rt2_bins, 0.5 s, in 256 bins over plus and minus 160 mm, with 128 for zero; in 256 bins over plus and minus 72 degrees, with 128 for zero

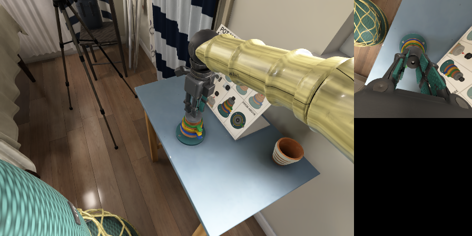R 653 76 919, 0 1 -100, 100 8 0, 28. Camera 314 -225 1413, 41 47 -78, 79 -61 4

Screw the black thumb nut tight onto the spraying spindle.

0 128 128 128 128 128 122 162
